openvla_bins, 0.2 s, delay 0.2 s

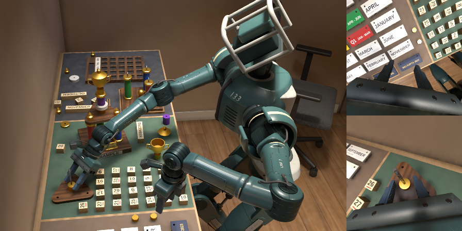R -373 248 1571, -54 84 3, -69 -46 56, 46. L -24 266 1301, -16 74 65, 53 -49 69, 54. Base. Camera 1202, 4 -80 -60

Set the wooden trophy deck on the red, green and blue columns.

128 128 129 128 128 128 106 128 128 128 128 128 128 125 128 128 128
